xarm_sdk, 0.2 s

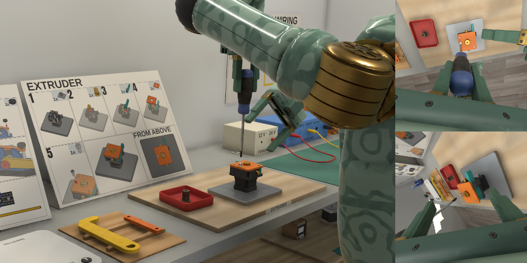R 502 -143 148, 15 75 -65, -27 -60 -75, 90. L 485 -48 272, 1 -1 -100, -42 -91 1, 29. Base. Camera -304 951 450, 66 -71 -22, -73 -69 4
right.set_servo_cartesian([501.6, -143.1, 147.9, -130.6, 6.3, -17.0])
right.set_gripper_position(693)
left.set_servo_cartesian([484.7, -48.0, 271.6, 179.7, -0.8, -24.8])
left.set_gripper_position(223)
base.move(0.0, 0.0, 0.0)

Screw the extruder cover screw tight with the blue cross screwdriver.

right.set_servo_cartesian([501.5, -142.9, 147.9, -130.6, 6.3, -17.0])
left.set_servo_cartesian([483.4, -46.4, 262.2, 179.7, -0.8, -24.8])
left.set_gripper_position(0)
base.move(0.0, -0.1, 0.0)
